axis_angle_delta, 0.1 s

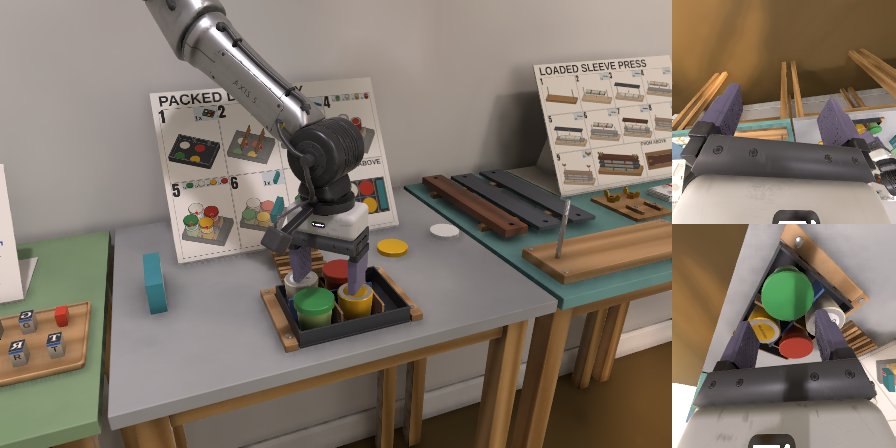R 164 -269 876, 0 0 -100, -43 -90 0, 70. L 440 179 1056, 0 0 -100, 0 -100 0, 94. Base. Camera 760 -262 1231, -91 1 -42, 1 100 -1

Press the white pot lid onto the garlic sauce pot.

right position: -4.7 3.9 0.0; rotation: -0.46 -0.05 -0.88 0.1; gripper: 7.3
left position: 0.0 0.0 0.0
base: 0.0 0.0 0.0
